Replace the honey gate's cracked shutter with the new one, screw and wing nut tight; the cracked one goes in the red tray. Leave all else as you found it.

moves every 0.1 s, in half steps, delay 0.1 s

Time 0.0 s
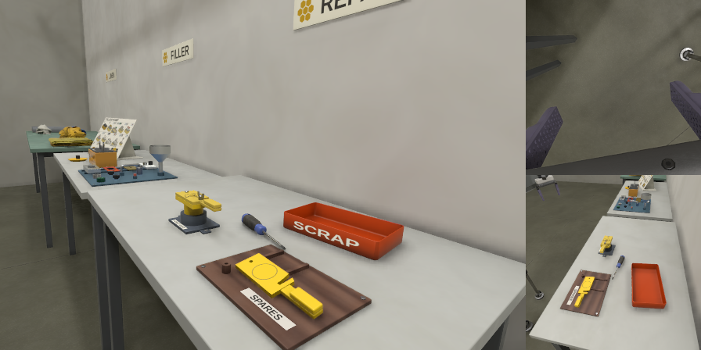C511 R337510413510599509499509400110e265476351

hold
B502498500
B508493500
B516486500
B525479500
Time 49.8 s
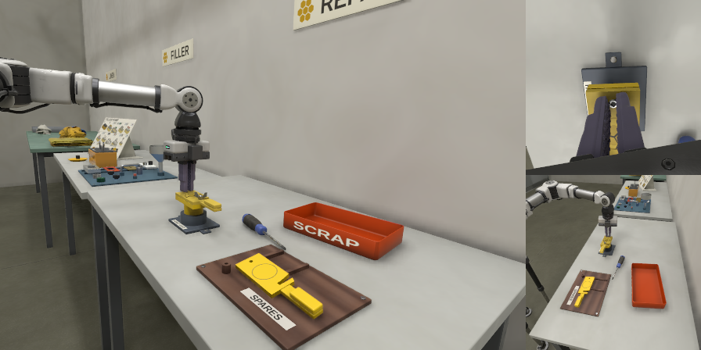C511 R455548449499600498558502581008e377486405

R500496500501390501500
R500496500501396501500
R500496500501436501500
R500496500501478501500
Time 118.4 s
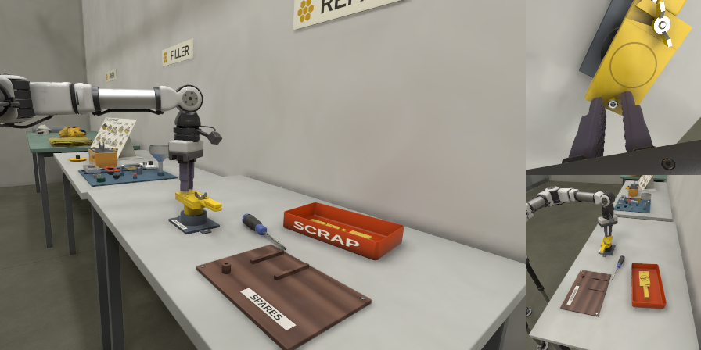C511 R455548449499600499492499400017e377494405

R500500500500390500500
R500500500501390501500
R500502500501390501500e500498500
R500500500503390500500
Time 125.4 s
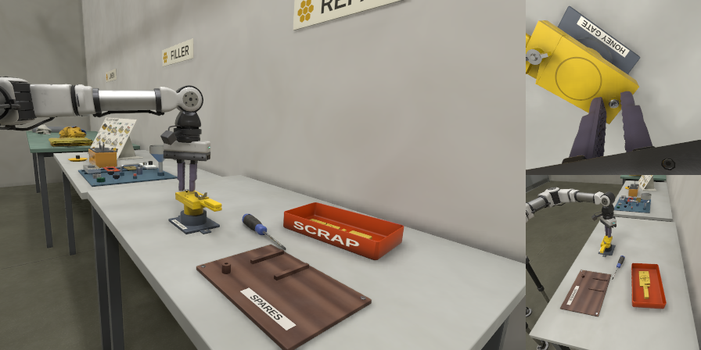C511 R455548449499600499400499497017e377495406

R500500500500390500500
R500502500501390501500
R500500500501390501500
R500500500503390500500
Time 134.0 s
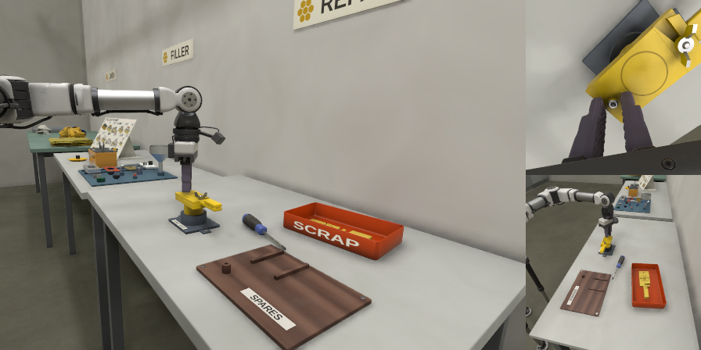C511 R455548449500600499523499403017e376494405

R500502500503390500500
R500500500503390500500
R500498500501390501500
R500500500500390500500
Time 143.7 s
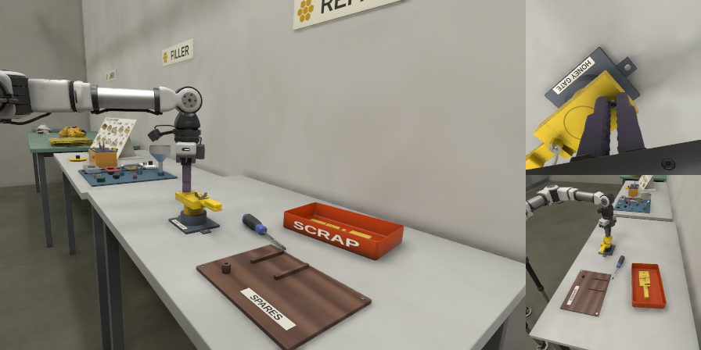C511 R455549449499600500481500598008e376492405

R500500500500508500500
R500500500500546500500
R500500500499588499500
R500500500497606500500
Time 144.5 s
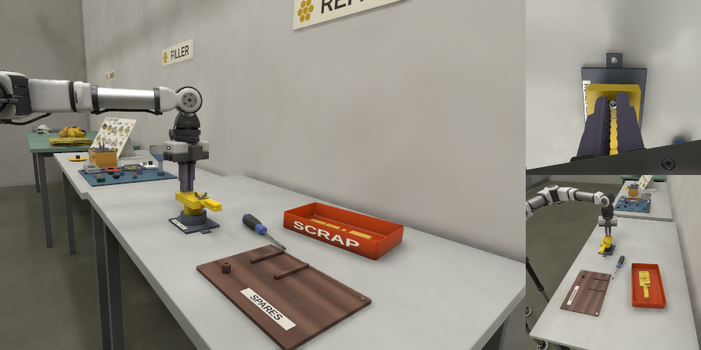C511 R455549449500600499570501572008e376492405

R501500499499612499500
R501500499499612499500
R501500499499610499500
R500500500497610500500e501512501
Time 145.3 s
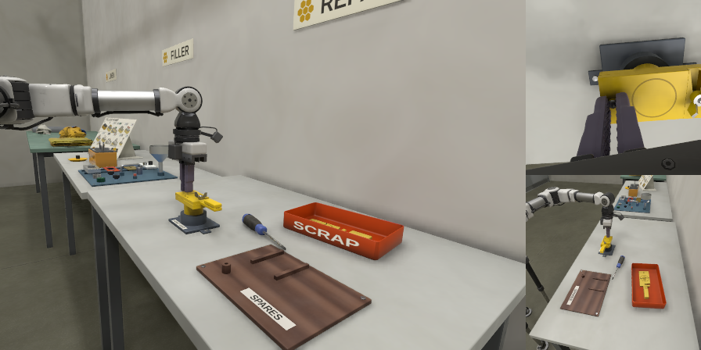C511 R455549449500600499565499424008e376495405

R500500500497610500500
R500500500499610499500
R500500500499612499500
R500500500497612500500e500506500
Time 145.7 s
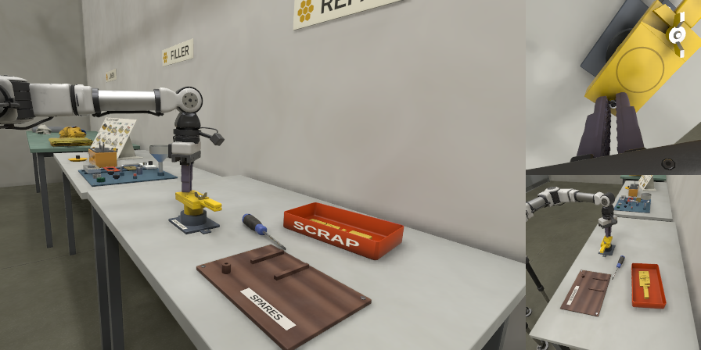C511 R455549449499600499487499401008e376494405

R500500500497610500500
R500500500497610500500
R500500500497610500500
R500500500497610500500
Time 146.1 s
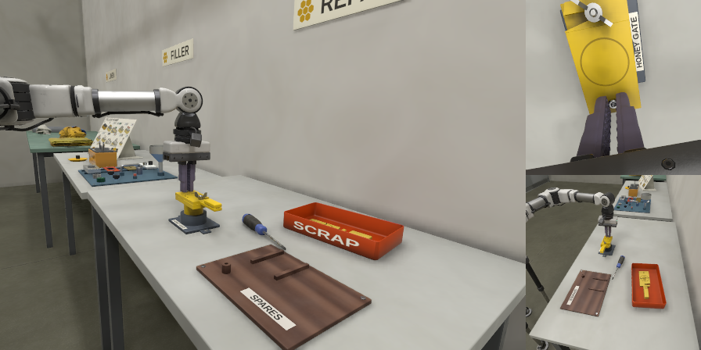C511 R455549449499600499418499443008e376495405

R500500500497610500500
R500500500497610500500e500506500
R500500500499610499500
R500500500499612499500
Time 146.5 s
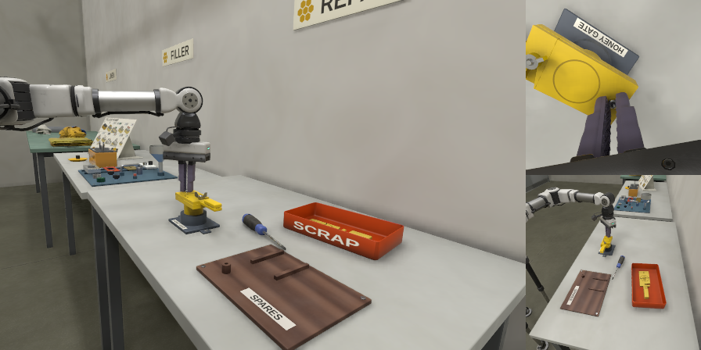C511 R455549449499600499401499512008e377495406

R500500500499604499500
R500500500500564500500
R500500500500522500500
hold
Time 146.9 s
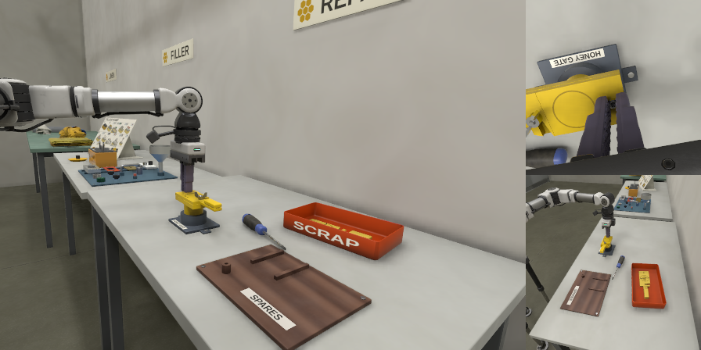C511 R455549449499600500439500579008e376496405

hold
R500500500500500500510
R500500500500500500509
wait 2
R500502500500492500500
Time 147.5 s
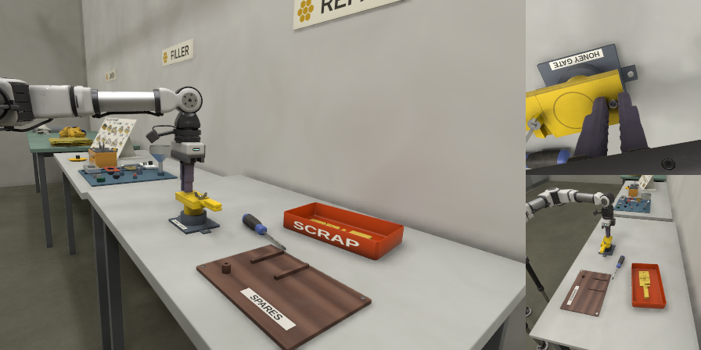C511 R455549449499600500441500580018e376496405

R500500500500454500500
R500500500500412500500
R500500500501394501500e500502500
R500500500501390501500
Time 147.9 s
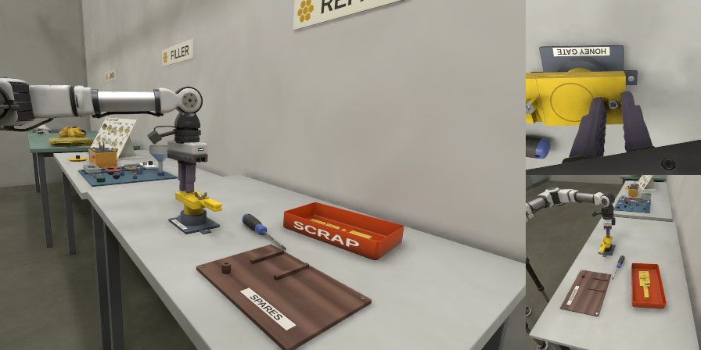C511 R455549449499600499423500564017e376495405

R500500500501390501500
R500500500501390501500
R500500500503390500500
R500500500503388500500e497508500
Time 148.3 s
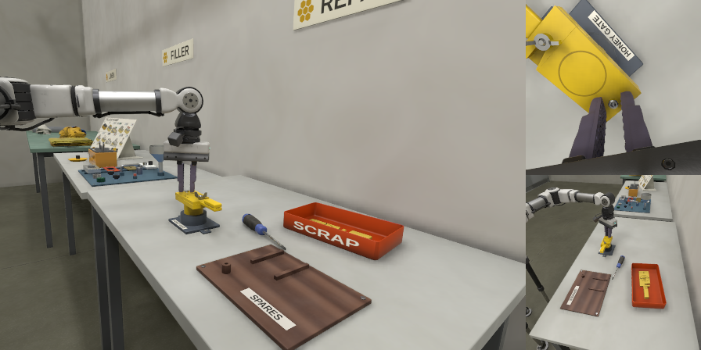C511 R455549449498600499403498477017e377495406

R500500500501388501500
R501500499500390500500
R500502500503390500500
R500500500503390500500
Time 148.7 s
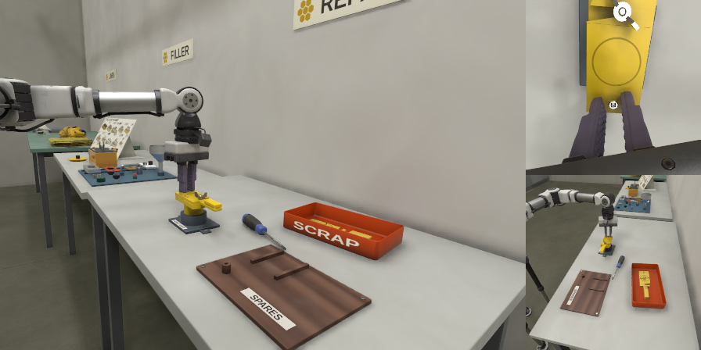C511 R455549448499600498452498412017e377496406

R500500500501390501500
R500500500500390500500
R500500500503390500500
R500500500503390500500
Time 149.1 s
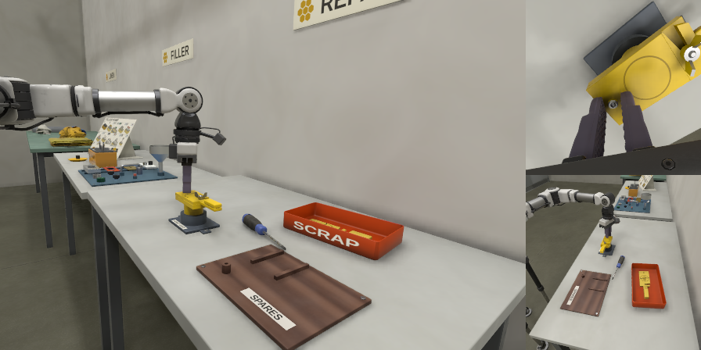C511 R455549449499600498533499406017e377495405

R500500500501390501500
R500500500500390500500
R500500500501390501500
R500500500501388501500e500504500
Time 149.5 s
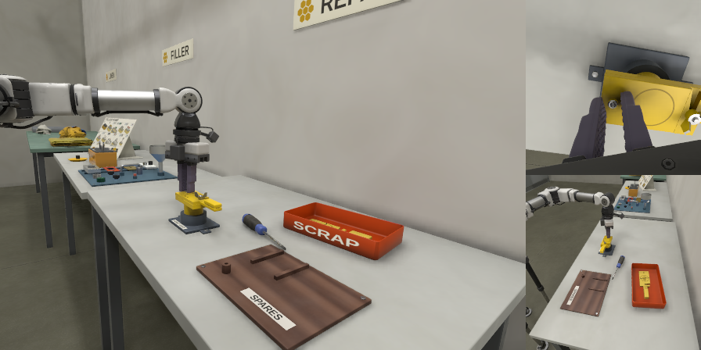C511 R455549449500600499587500451017e376494405

R500500500503388500500
R500500500503390500500
R500498500501390501500
R500500500501390501500
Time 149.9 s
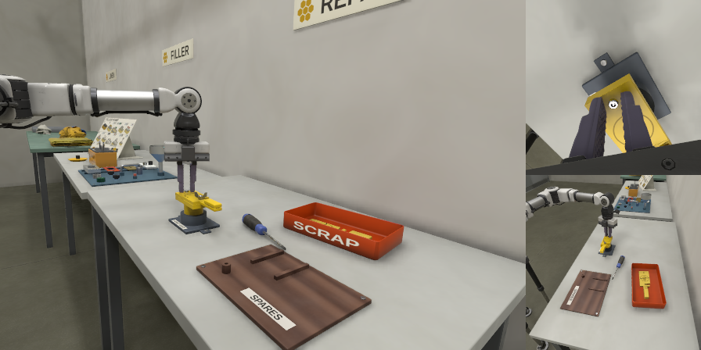C511 R455549449500600500591500542017e376494405

R500500500501390501500
R500500500501390499500
R501500501501390499500
R500500500501396501500
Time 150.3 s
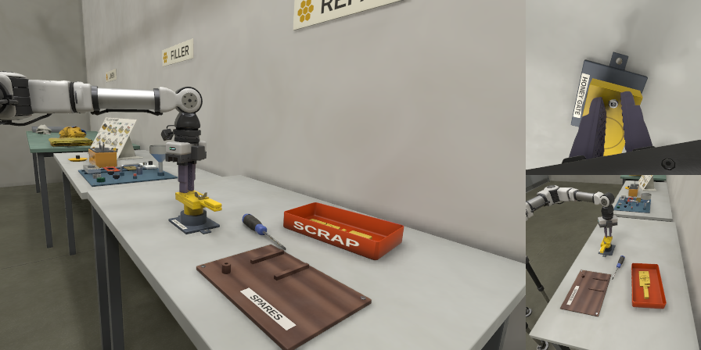C511 R455549449500600500530500595017e376492405

R500500500501436501500
R500500500500478500500
hold
R500500500500500500483
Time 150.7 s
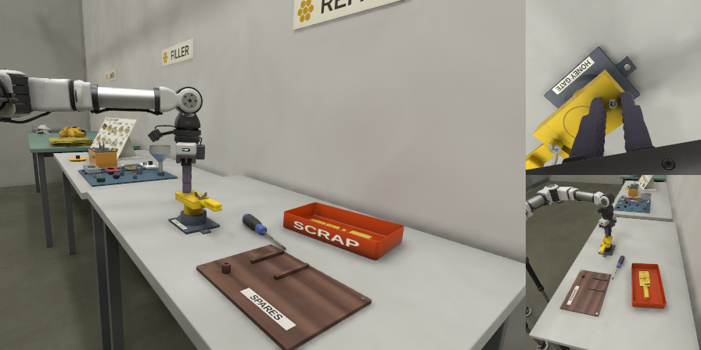C511 R455549449499600500481500598017e376491405

hold
hold
hold
hold
hold
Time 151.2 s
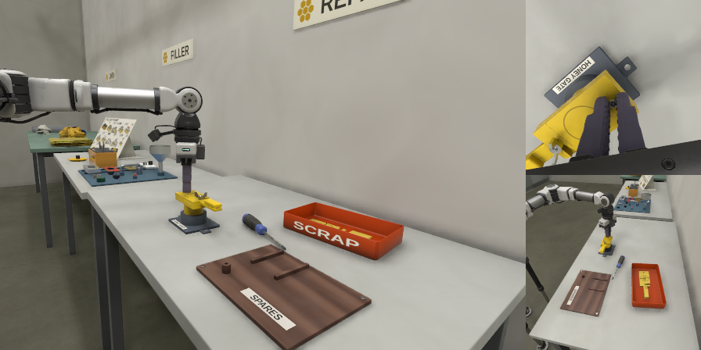C511 R455549449499600500481500598008e376491405

R500500500500508500500
R500500500500546500500e501512501
R500500500497588500500
R500500500497606500500
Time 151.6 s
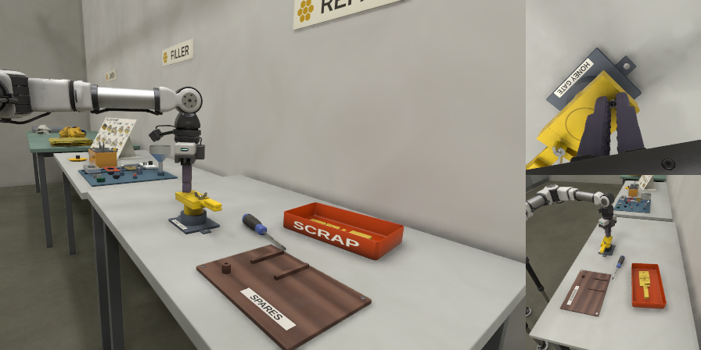C511 R455549449499600500495500600008e376492405

R500500500499610499500
R500500500499610499500
R500500500499610499500
R500500500497610500500
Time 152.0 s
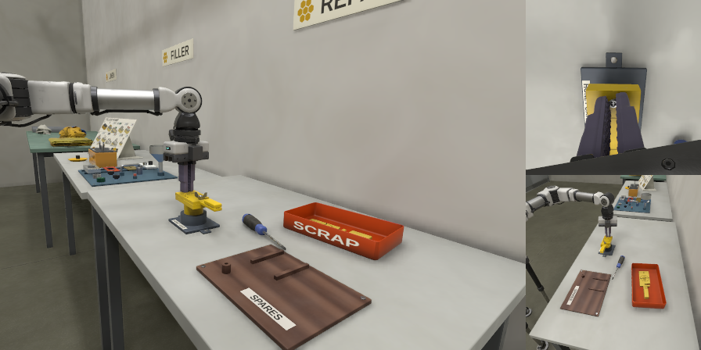C511 R455549449500600500570500572008e376493405

R500500500497610500500
R500500500499612499500
R500500500499612499500e501512501
R500500500499610499500
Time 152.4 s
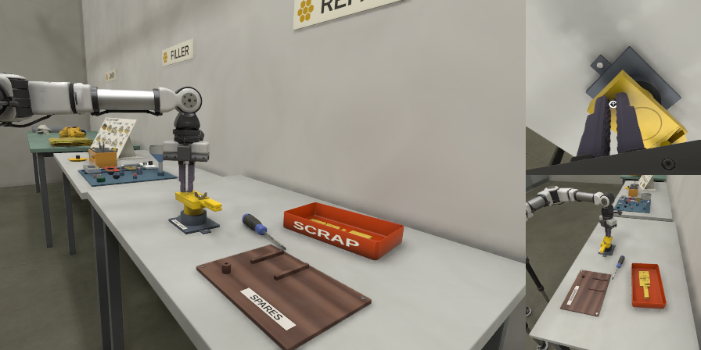C511 R455549449500600499600500496008e376493405

R500500500499610499500
R500500500499610499500
R500500500497610500500
R500500500497610500500
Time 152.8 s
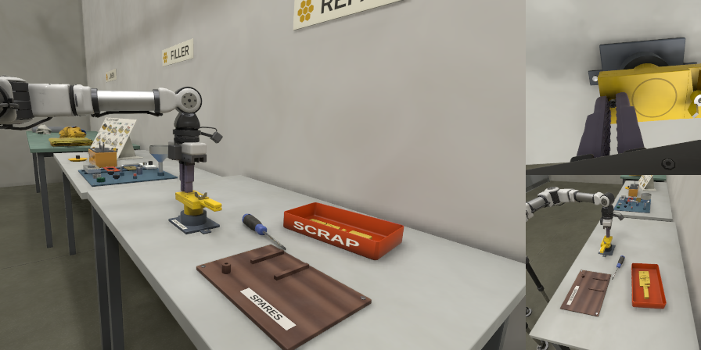C511 R455549449500600499565500424008e376495405

R500500500497610500500
R501500499497610497500
R501500499496612499500e500508500
R501500499497612500500
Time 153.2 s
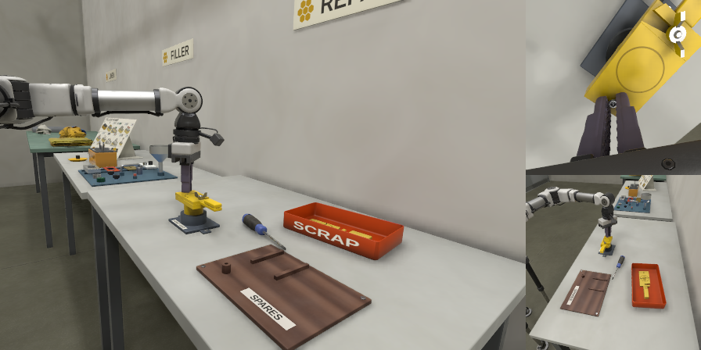C511 R455549449499600499487499401008e376494405

R500500500497610500500
R500500500497610500500
R501500499497610500500
R501500499497610500500
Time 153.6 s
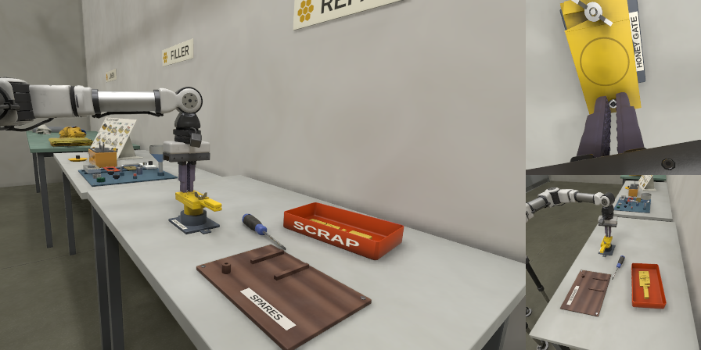C511 R455549449499600499418499443008e376495405

R501500499497612500500
R500500500497612500500
R500500500497610500500e501510501
R500500500499610499500
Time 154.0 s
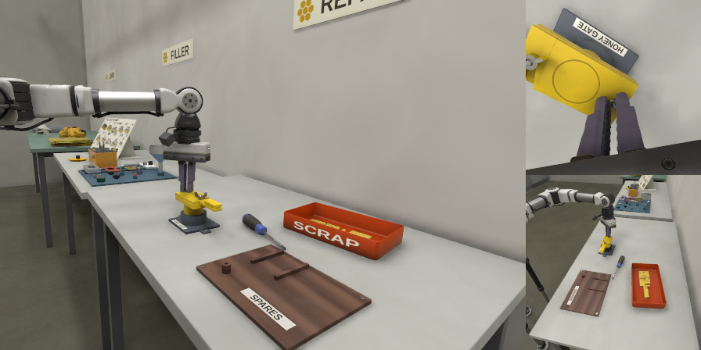C511 R455549449499600499403499523008e377495406

R500500500499602499512
R500500500499564499500
hold
R500500500500504500500
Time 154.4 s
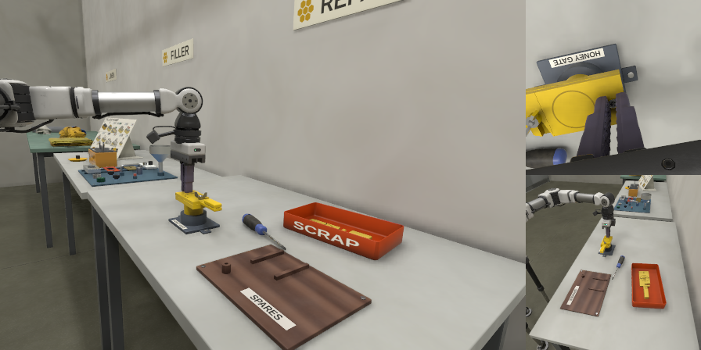C511 R455549449499600500437499578008e376496405

hold
hold
hold
hold
R500500500500452500500
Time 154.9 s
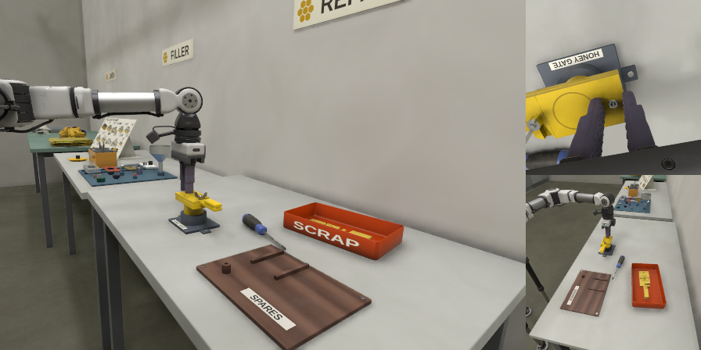C511 R455549449499600500441499581020e376496405

R500500500500406500500
R500500500501392501500
R500500500501390501500
R500500500503390500500
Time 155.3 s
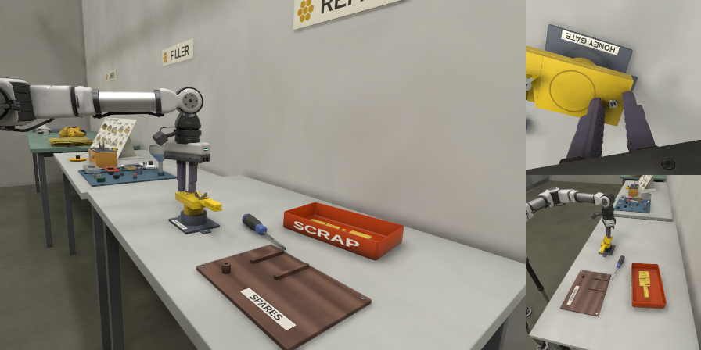C511 R455549449499600499404499528020e377495406

R499500499503390500500e500504500
R499500499500390500500
R500500500500390500500
R501500501501388501500
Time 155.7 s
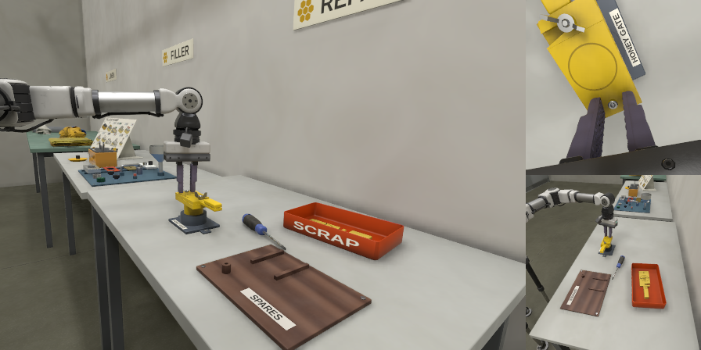C511 R455549449499600499415498448020e377496405

R500500500501388501500
R500500500503390500500e497506500
R500500500503390500500
R500502500501390501500
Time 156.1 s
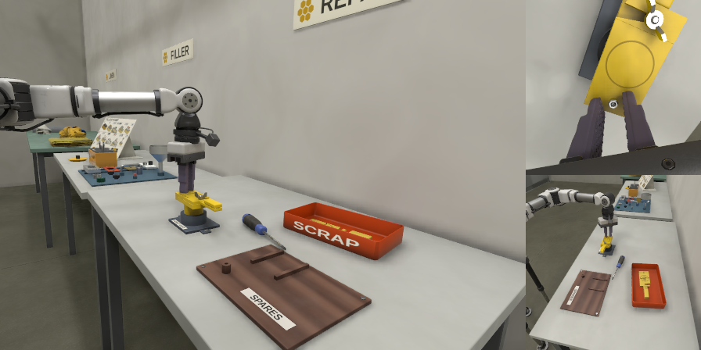C511 R455549449499600499482499402020e377495406

R500502500501390501500
R500500500503390500500
R500500500503390500500
R500500500500390500500
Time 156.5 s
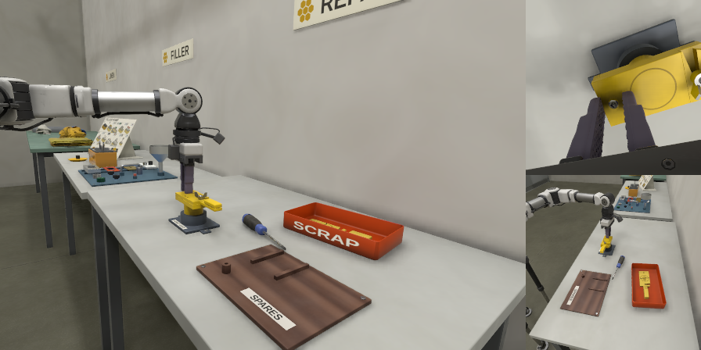C511 R455549449499600499552499414020e376495405

R501500499500390500500
R500500500501388501500
R500500500501388501500
R500500500503390500500
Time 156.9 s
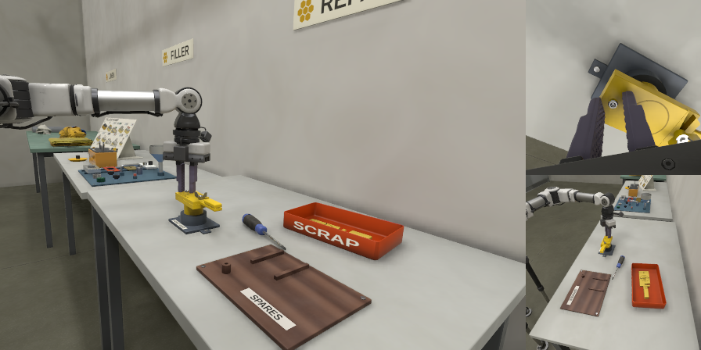C511 R455549449500600499600500492020e376494405

R500500500503390500500
R500498500501390501500e500502500
R500498500501390501500
R501500501501390501500
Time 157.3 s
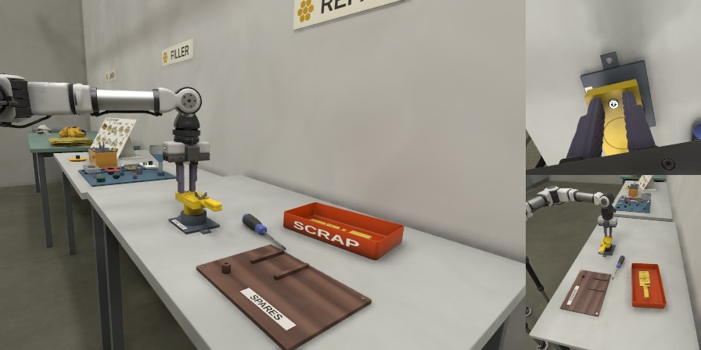C511 R455549449500600500573500568020e376494405

R500500500501390501500
R500500500501390501500
R500500500501396499500
R500500500501436499500
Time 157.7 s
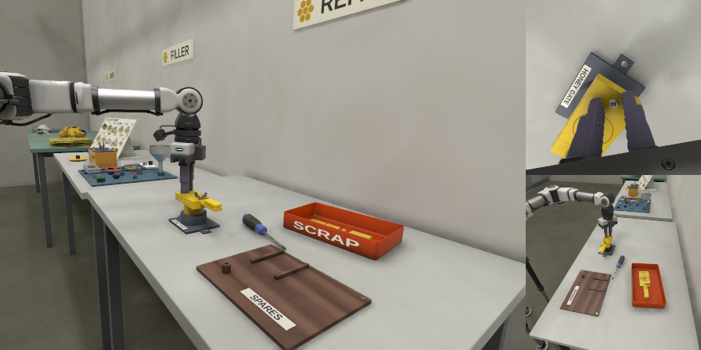C511 R455549449499600500500500600020e376492405

R500500500500478500500
R500500500
R500500500500500500480
hold
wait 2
